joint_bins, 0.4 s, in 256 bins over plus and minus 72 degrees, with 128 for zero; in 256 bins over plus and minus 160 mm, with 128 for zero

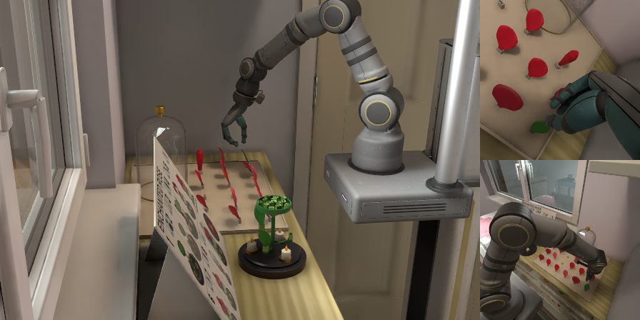R joints 30 22 -10 110 24 36 -54, 399 -226 96, -33 1 -95, 94 -4 -33, 10, tips 12 28 105, 18 51 106, 3 51 105. Torso joints 587. Base. Camera 626 1455 711, -13 -92 -37, -99 13 1

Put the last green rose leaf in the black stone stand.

130 130 129 129 131 126 123 33 128 128 128 128 128 128 128 128 128 128 128 128 128
